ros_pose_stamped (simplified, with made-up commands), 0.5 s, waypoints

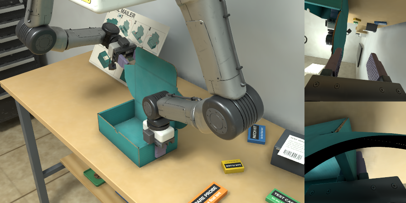R 131 -85 27, 0 -1 -100, -2 -100 1, 9. L 265 223 182, -2 -94 -34, 100 -2 -1, 56. Base. Camera -448 -766 773, 53 66 -53, 77 -63 0
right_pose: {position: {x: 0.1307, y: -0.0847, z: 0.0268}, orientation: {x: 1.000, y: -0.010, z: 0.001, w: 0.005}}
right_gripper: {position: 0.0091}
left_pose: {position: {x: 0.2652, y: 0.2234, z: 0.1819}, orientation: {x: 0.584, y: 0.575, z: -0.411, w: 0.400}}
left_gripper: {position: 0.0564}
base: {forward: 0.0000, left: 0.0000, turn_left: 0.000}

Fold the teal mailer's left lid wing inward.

right_pose: {position: {x: 0.1302, y: -0.0882, z: 0.0207}, orientation: {x: 1.000, y: -0.010, z: 0.001, w: 0.009}}
right_gripper: {position: 0.0000}
left_pose: {position: {x: 0.2230, y: 0.2069, z: 0.1807}, orientation: {x: 0.585, y: 0.575, z: -0.408, w: 0.400}}
base: {forward: 0.0001, left: 0.0000, turn_left: 0.000}
